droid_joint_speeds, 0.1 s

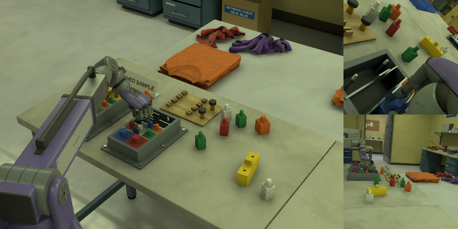R joints -48 89 134 -39 -94 96, 545 381 82, 1 -4 -100, 66 -75 4, 7, tips 15 29 121, 15 67 123, 6 36 87, -9 31 77, -18 33 68. Torso joints 652. Base. Camera -58 -935 1115, 39 72 -58, 87 -50 -3

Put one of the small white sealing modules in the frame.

[0.10, 0.21, 0.030, -0.02, -0.05, -0.28, 0.93, 0.000, 0.000, 0.000, 0.000, 0.000, 0.000, 0.000, 0.000, 0.000, 0.001, 0.000, 0.012, 0.000, -0.002, 0.010, 0.000, 0.000, 0.000, 0.00]
